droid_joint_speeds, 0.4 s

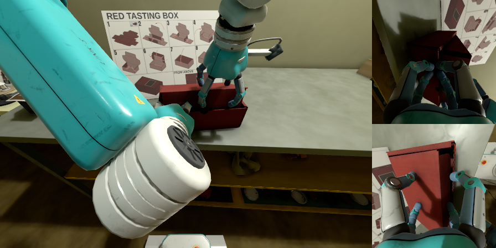R joints 119 22 -130 106 84 -35 -27, 452 -79 109, 33 -2 -94, -66 71 -24, 85, tips 0 -49 123, 48 0 123, 0 49 123, -49 0 123. L joints 82 9 -114 112 17 -106 2, 397 28 72, 89 2 -46, 31 70 64, 12, tips 0 14 121, 9 0 120, 0 -11 120, -18 0 123. Torso joints 471. Base. Head 0 43. Camera 158 0 270, 73 0 -68, 0 -100 0

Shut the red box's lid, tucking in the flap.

[-0.14, 0.09, 0.14, -0.10, 0.16, -0.10, -0.42, 0.35, 0.000, -0.011, 0.000, 0.010, 0.000, 0.000, 0.000, 0.010, -0.001, -0.010, 0.000, 0.000, 0.01, 0.01, 0.01, 0.01, 0.01, -0.01, 0.00, 0.92, 0.000, 0.000, 0.000, 0.000, 0.000, 0.000, 0.000, 0.000, 0.000, 0.000, 0.000, 0.000, 0.000, 0.000, 0.000, 0.000, 0.00, 0.00]
